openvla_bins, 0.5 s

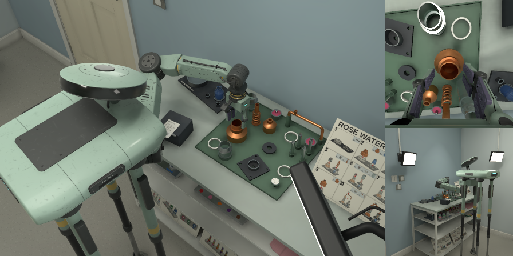R 186 -32 1798, 7 66 75, -67 -52 52, 62. Base. Camera 1442, -7 -66 -75

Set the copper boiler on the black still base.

129 136 136 128 128 128 132 128 128 128
